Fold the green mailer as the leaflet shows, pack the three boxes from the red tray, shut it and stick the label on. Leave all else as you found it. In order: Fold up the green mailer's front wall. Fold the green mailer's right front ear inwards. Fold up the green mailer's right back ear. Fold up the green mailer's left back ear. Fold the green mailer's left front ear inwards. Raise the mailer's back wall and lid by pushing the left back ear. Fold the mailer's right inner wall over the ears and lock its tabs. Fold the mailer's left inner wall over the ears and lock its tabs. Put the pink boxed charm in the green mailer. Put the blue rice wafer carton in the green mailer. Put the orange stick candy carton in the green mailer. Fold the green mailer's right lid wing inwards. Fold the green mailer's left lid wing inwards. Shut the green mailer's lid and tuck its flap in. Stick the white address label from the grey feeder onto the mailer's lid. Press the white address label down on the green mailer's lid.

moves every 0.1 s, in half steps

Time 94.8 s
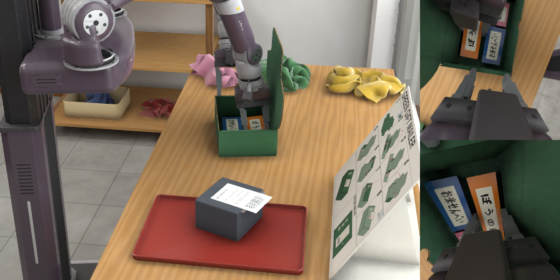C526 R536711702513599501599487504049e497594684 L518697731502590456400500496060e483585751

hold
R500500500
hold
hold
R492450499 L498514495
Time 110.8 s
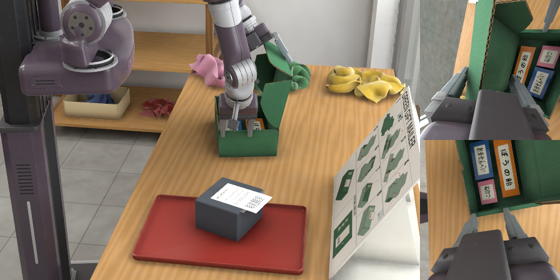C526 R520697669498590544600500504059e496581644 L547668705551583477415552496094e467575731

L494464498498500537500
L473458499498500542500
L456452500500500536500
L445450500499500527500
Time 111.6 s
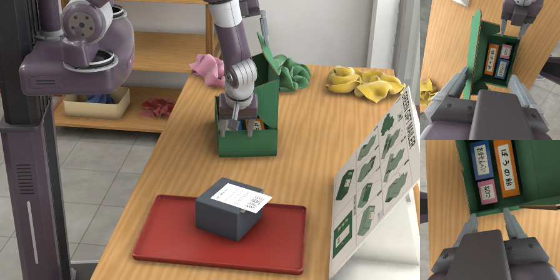C526 R520697669498590544600500504059e496581644 L526653704517595475401516495094e466553732

L436532497501502511500
L448536499500502513500
L448542499499500516500
L444550498498500518500
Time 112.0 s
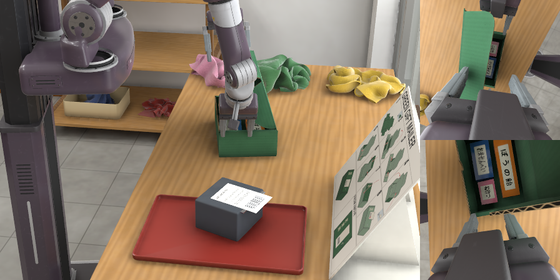C526 R520697669498590544600500504059e496581644 L513660704509596474400508495094e463554732

L444564498499500516500
L450574498500500513500
L459582497501500503500
L471584499500500494500
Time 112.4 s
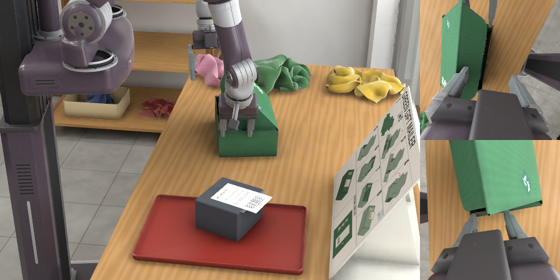C526 R520697669498590543600500504059e496581644 L504673703504596474400503495093e465560730

L479576499501500490500
L484568499502500488500
R499518502 L488560498502500488500
L492552497501500490500
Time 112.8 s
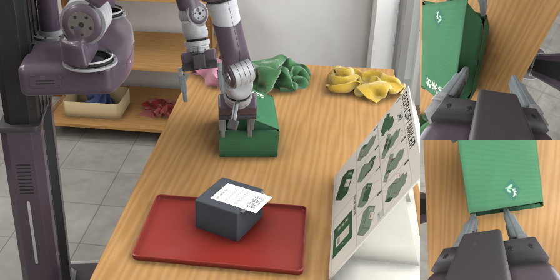C526 R520697669500590544600498503060e496581644 L498689703513596475401512495094e462571728

L494546498
L497540497499502497500e506534496
L501524498e512518496
Le504506499
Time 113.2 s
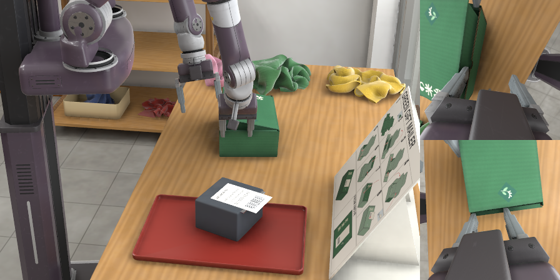C526 R520697669500590544600498503060e496581644 L497696703515596475401514495094e461577728

hold
hold
R498486487 L496490499500500500466
R496458473496504507500 L489472501500500500460
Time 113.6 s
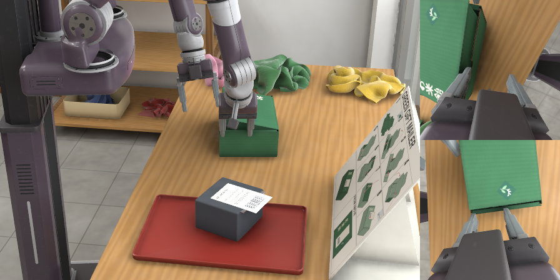C526 R520694667499590543600500503060e495580644 L496694703515596475401514495067e461577728

R491454463494532517500 L500440517500502500460
R481466456492560529500 L517418536499502502460
R478476452492572535500e494484485 L541424548494502506460e536434531
R480480453492576535500 L561442550486504510486
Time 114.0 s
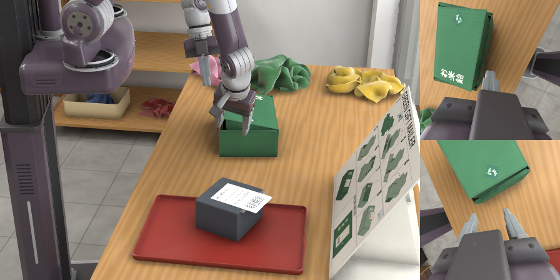C526 R517687657498592539590519461060e492572639 L502679710512595471401512496000e462564733

R485482452490576535500 L579466552480508516500
R482482454490576537500 L583490554476508519500
R482482454491576537500 L566530542482506515500
R480480453492574535500 L539564522489502507500
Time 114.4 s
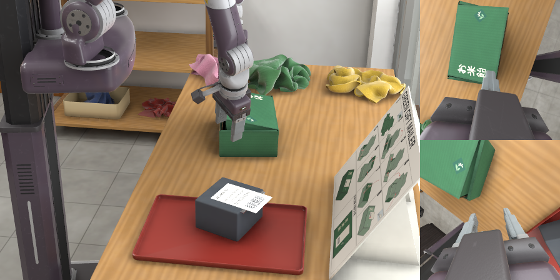C526 R515684648495593535553532422060e491567634 L517679720500591458400500500000e478569743

R478480452492574535500 L510566508
R477480450492576535500 L493552502
R479480451492576535500 L489542501
R480482453490576537497 L492536499
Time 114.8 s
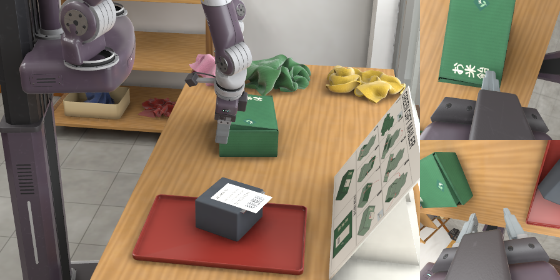C526 R510680636489593534486533407059e488564627 L517692721500590456400499500000e483579745

R482486454490576535500 L496530501
R482490454489576532500 L497524501
R480494453486576529500 L497518501
R478498452485576526500 L498510499
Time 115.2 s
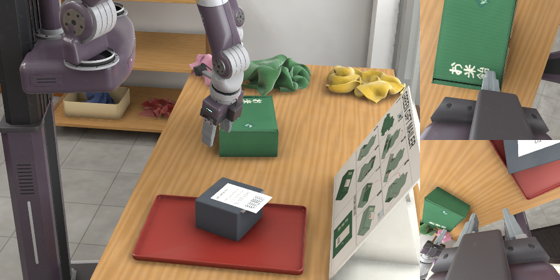C526 R506678626487594533431516429057e486562621 L517696721500590456400500500000e484583745

R480500453483576526500 L497492501
R481502456482578528500 L497470503500500500540
R481500456482578528500 L493448521502500501540
R480498453483576526500 L485438539502500501540
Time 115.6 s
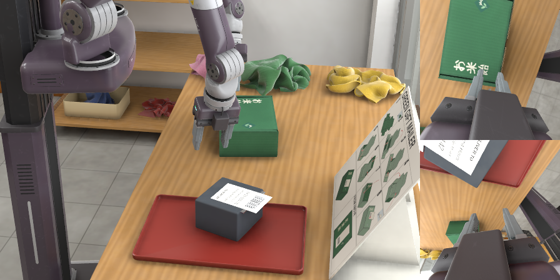C526 R503679617486595529404495472057e484562616 L517690722500590457400500500031e482578745

R478500452483576526500 L481436549503502499540
R479500455483578526500 L481442549502502501540
R481500456480578527500 L488464530502500501518
R482500454480576527500 L494488511
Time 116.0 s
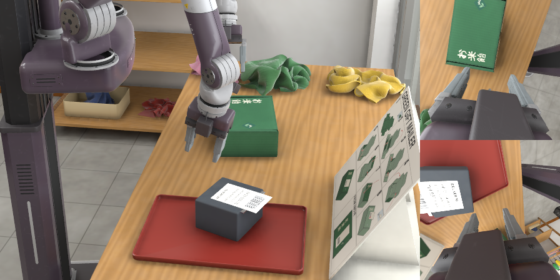C526 R499679605483595525411475537057e482563611 L513679731501591458400501500088e476568750

R482502454483576526500 L499498502
R481502456483572524500
R488500473488546515500 L497498501
R494498494
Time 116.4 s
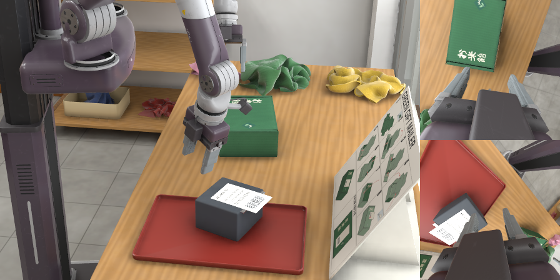C526 R496679597480595524439469572057e480565607 L513679731500591458400500500088e476568750

hold
hold
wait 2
R497498501
L497498503
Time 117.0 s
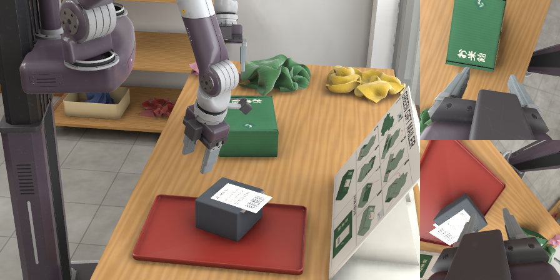C526 R496679597480595523438469572057e480565607 L513679731500591458400500500088e476568750

hold
hold
hold
B500497503
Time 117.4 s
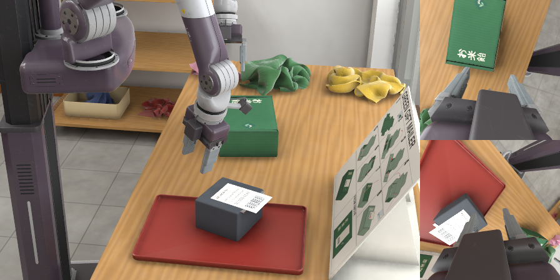C526 R496679597480595523438469572057e480565607 L513679731500591458400500500088e476568750

B501487512
R497498501 B502473525
B503459536
B504449545
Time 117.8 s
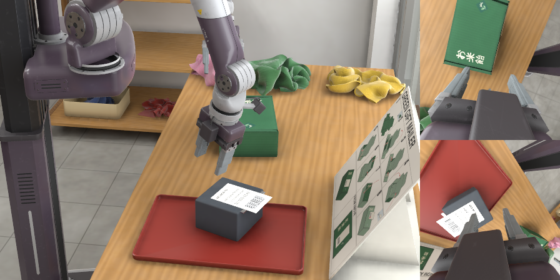C526 R503679594479595521433470568057e487565601 L512679729503590457400500493088e473568743

B504443551
B505440554
B505442553
L499500504 B505447549
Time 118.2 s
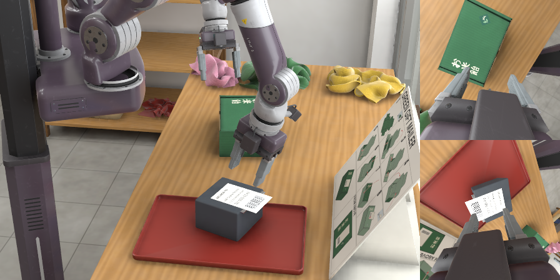C526 R525679582475595518422469555057e505565589 L510679716510591459403500476088e469568727

R499498504 B504455541
B503467530
B501481518
hold
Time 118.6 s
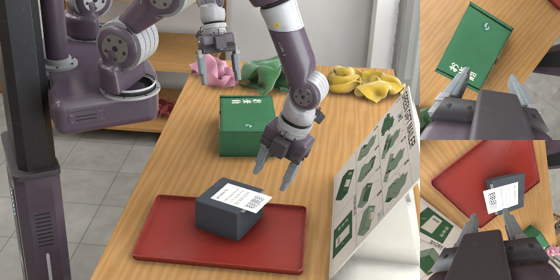C526 R536680579473595516418469549057e517565583 L510679711513591460405500468088e468568718

hold
hold
hold
hold
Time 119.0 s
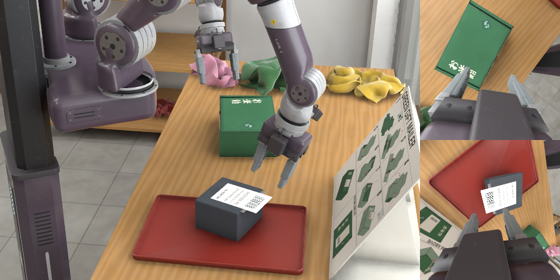C526 R535679580474595516418469549057e517565583 L509679712514591460405500468088e468568718

hold
hold
hold
R494518500508500513500
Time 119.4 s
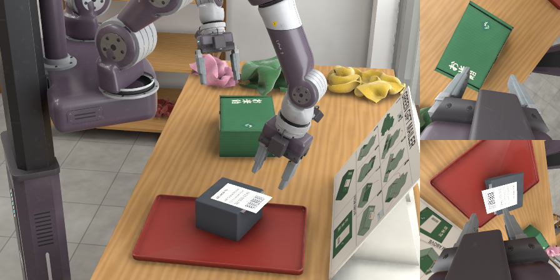C526 R535679579473595516419468549057e517565583 L509679712513591460405500468088e468568717

R494536498515500524500
R497532497513502519500
R497516497507502511500
R496506501502500505500
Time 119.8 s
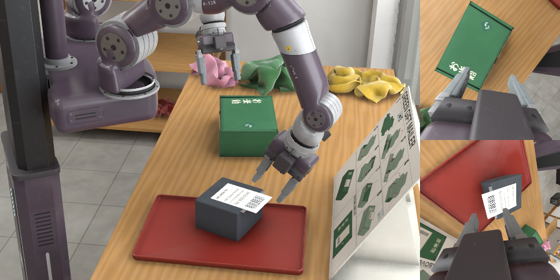C526 R535686578460589524424454546057e523576579 L510679711513591460405500468088e468568717

R495500502
R497498501500500500500
hold
hold
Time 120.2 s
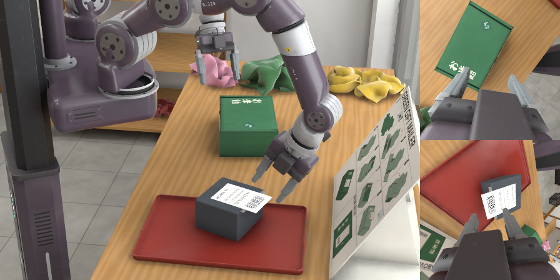C526 R535686579460588524425453546057e524577579 L509679712513591460405500468088e468568717

R497498501
R495502502
R485516506
R476532509
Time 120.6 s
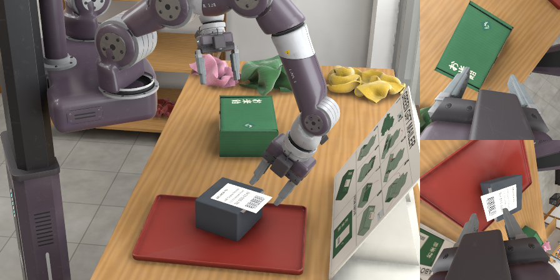C526 R534688579460588524425453546057e524577579 L509679712513591460405500468088e468568717

R472540514
R471538516
R476520513
R487500508500500500489
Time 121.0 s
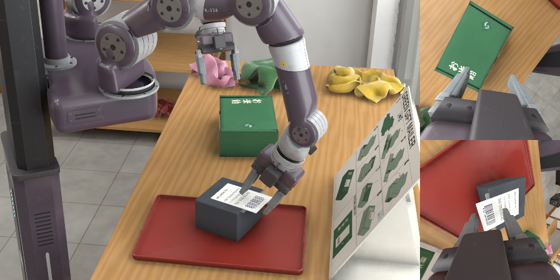C526 R528695582460588524425453546057e525581579 L509679711513591460405500468088e468568717

R494488504
R497486501500500500486
R497486501
R495488502501500498483
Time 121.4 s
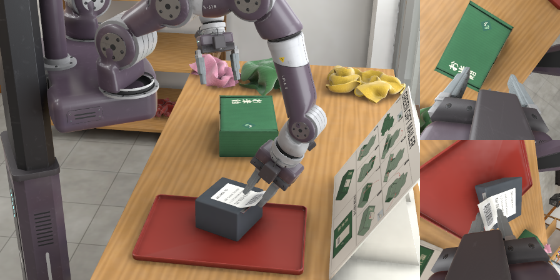C526 R528693582460588524425453546018e524579579 L509679711513591460405500468088e468568717

R492492504
R492496504500500500485
R495498502
R497498501
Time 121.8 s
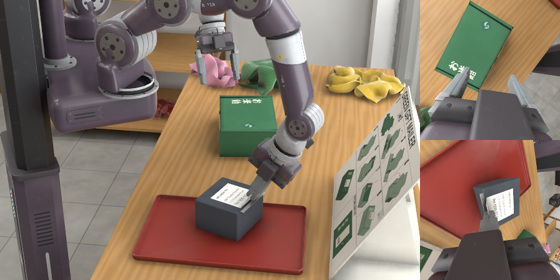C526 R527692582460588524424453546000e524578579 L509679712513591460405500468088e468568717

hold
hold
hold
R494474504
R489450507
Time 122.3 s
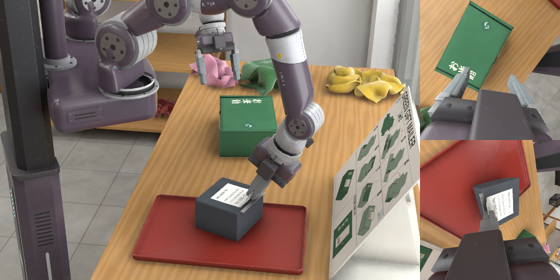C526 R527691583460588524424453546000e523576580 L509679711513591460405500468088e468568717

R484442509
R484444509
R484444509499500497500
R487442508496500494500
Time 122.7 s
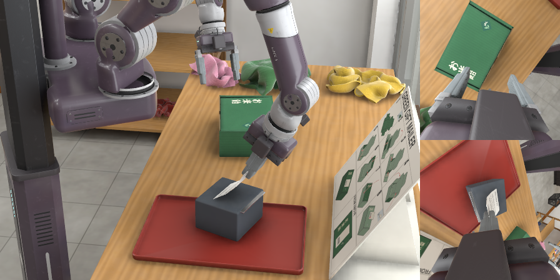C526 R524678584461589524424455546000e517565583 L509679712513591460405500468088e468568717

R487436506491500489500
R490432511491496484500
R498452537499470485500
R505478565506442487500
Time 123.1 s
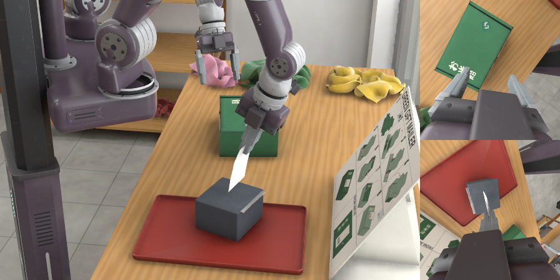C526 R522666588469594517415465540000e507552590 L509679711513591460405500468088e468568717

R510492575508428490500
R511494578510424491500
R510494577512426489500
R508494577512426489500
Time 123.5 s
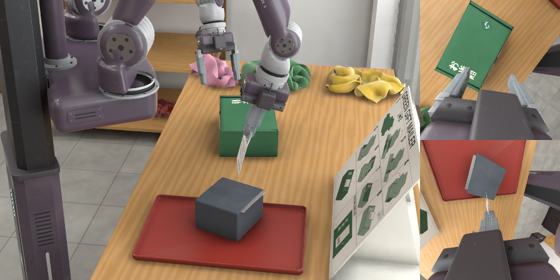C526 R525664605471595506405471488000e506550604 L510679712513591460405500468088e468568717

R510494577510426489500
R510496577510426489500
R511496578510426489500
R511494578510426489500
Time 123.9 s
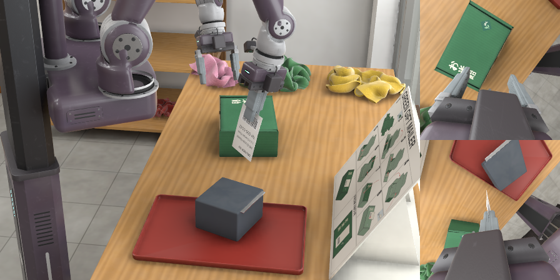C526 R527663622478597497424481438000e504548616 L509679712513591460405500468088e468568717

R511494578512426489500
R510494577511426491500
R511496573510426491500
R512498570507424492500 L504502506500502500500
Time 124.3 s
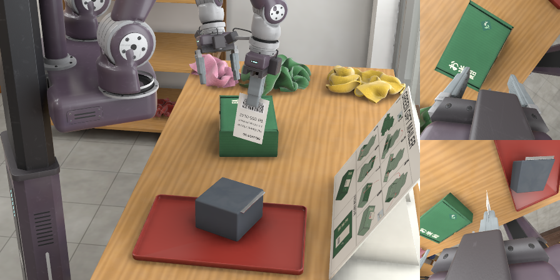C526 R529662638487599494468490406000e500548625 L509679712513591460405500468088e468568717

R511500567503424492500 L532514536500518500500
R510502563500426494500 L559528569500534500500
R510502556500434494500 L565532577500536500500
R508502549500440494500e494502517 L560530571500534500500e557568545
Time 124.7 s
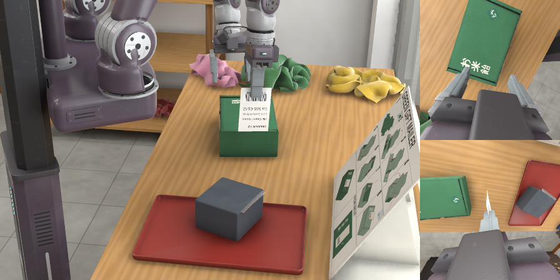C526 R531662652497599490521491403000e498550634 L519684724505590458401500488088e477579725

R506500544499440496500e495508528 L547522554501528498500e550550538
R508500549499434496500e496510530 L523512527e528526522
R508500556500430494500e496510530
R508500558500428494500e494510530 L498498499
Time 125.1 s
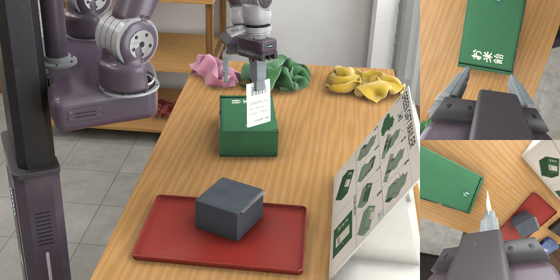C526 R533663662504599489559489420000e497552640 L526687731500590457400500500088e484586730

R510500558500426494500e495512528
R512502559500424494500e495512526
R511502561500426494500e496512524
R510502563500426494500e498514525
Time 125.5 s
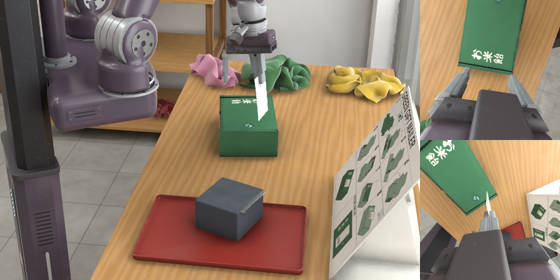C526 R536663677515599495594484470000e495554646 L526687731500591457400500500088e483586730

R507508566500436494500e500520530
R503514571501464496500e504530537
R501518564501488498500e507534541 Le500502500
R500514542
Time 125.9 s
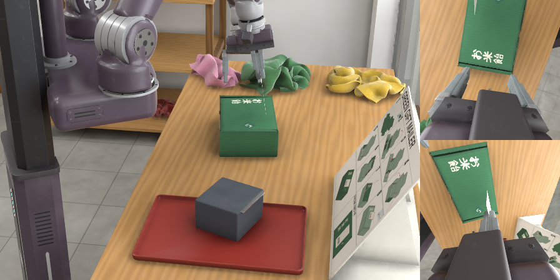C526 R537666692519598499598481500000e496560654 L526687731500591458400500500088e483586730

R499506521
R499502508
R499500502
hold
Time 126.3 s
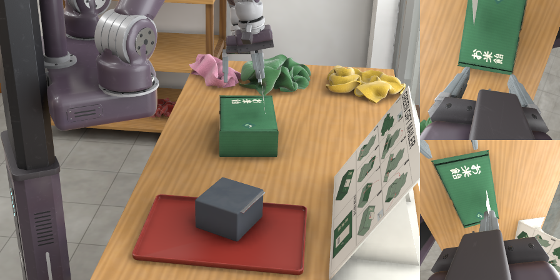C526 R537667695519598499598481500000e496562656 L526687731500591457400500500088e483586730

hold
hold
hold
R499498496 L499496496
R498496493
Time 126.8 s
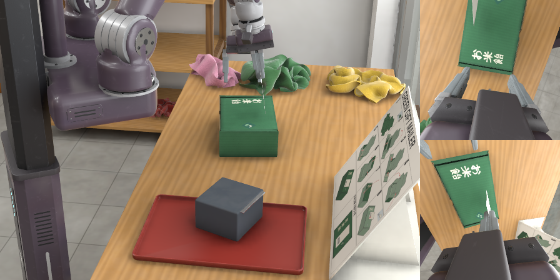C526 R537667695519598500598481500000e496562656 L526687731500590457400500500088e483586730

hold
hold
R499500497 L499498497
hold
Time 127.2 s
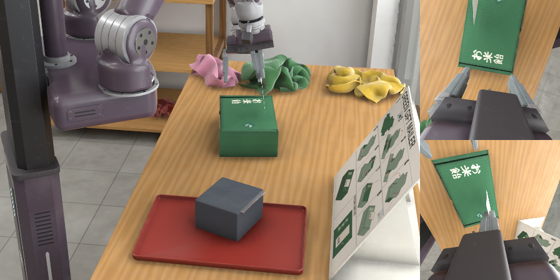C526 R537667695519598500598481500000e496562656 L526687731500590457400500500088e483585730

R501502498
R507510498
R510518497
R503522497
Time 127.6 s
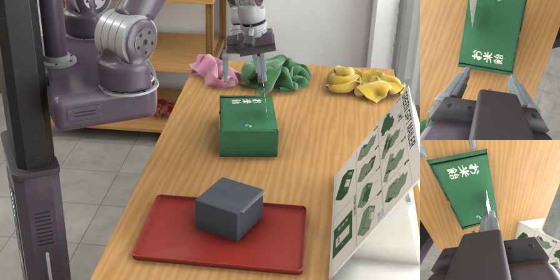C526 R538670695519598499598481500000e497563656 L526687731500591457400500500088e483585730

R495520496
R488514498
R482512498
R471514499
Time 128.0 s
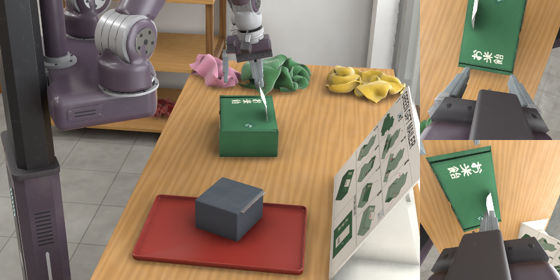C526 R535674695519598499598481500000e497565658 L526687731500590457400500500088e483585730

R465518498501498503500
R465524498502498507500
R467528497501500511500
R470534496500500513500
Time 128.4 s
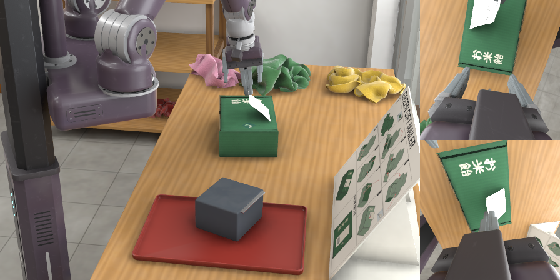C526 R528680695513599500599487500000e496567660 L526687731500590457400500500088e483585730

R475536498500500513500
R479536499500500513500
R484530499501500511500
R491516497
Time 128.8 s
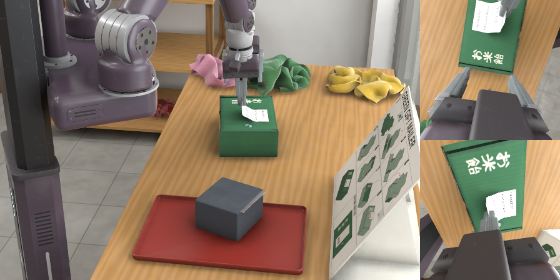C526 R524688695505600499600495500000e498573662 L526687731500590457400500500088e483585730

R497502497502500501540
R499498497502500501540
R499498497500500500540
R499498497500500500533
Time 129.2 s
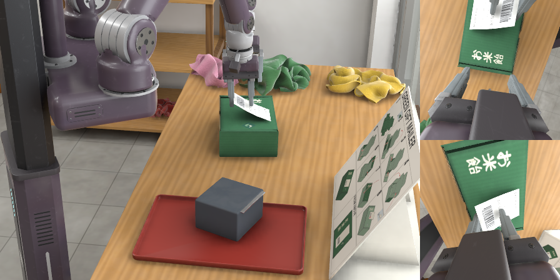C526 R524688695505600500600495500056e498573662 L526687731500590457400500500088e483585730

hold
hold
hold
hold
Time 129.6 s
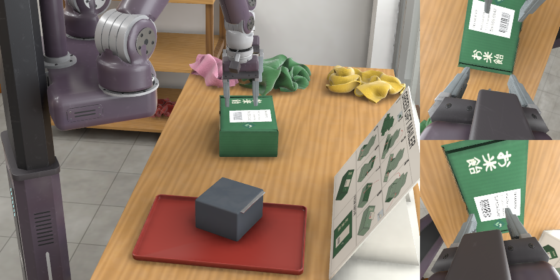C526 R524688695505600500600495500066e498573662 L526687731500590457400500500088e483585730

R499494497
R496486499
R499482497
R510490497
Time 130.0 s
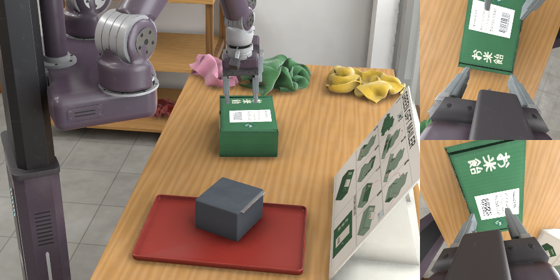C526 R524685695505600500600495500066e498571662 L526687731500590457400500500088e483585730

R518498498499500502500
R522500499
R520500498501500503500
R510500497
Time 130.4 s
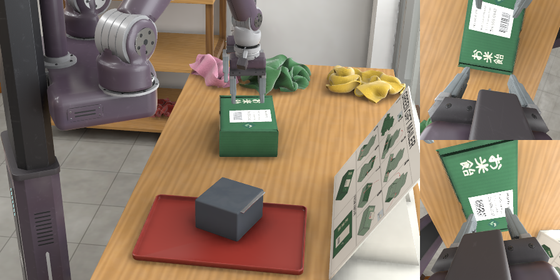C526 R529686695503600500600497500066e501573661 L526687731500590457400500500088e483585730

hold
hold
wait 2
R498498499
hold
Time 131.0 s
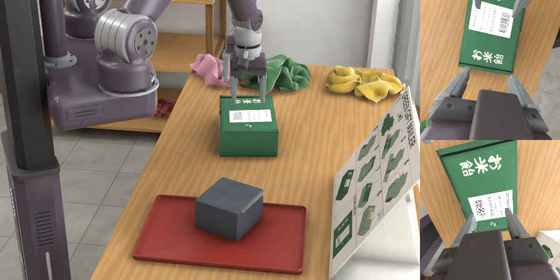C526 R529686695503600500600497500066e501573661 L526687731500590457400500500088e483585730

hold
R506528500
R513554500
R511548499
